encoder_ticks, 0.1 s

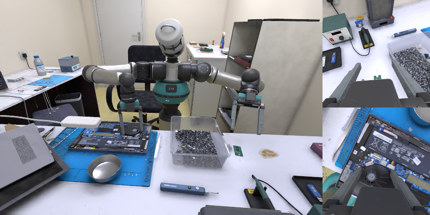R joints 97 60 -90 123 87 -83 43, 383 -172 32, 22 9 -97, 36 -93 0, 73. L joints 39 73 -17 120 71 -71 21, 472 282 127, 72 -20 -66, -27 -96 0, 79. Torso joints 24. Camera 992 -1 472, -89 -6 -46, -7 100 1
3152,2734,1023,3451,3041,1104,2533,73,2491,2875,1850,3413,2861,1241,2291,79,24

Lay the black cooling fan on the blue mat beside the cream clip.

3153,2734,1024,3450,3043,1103,2533,71,2491,2875,1850,3413,2861,1241,2291,79,24
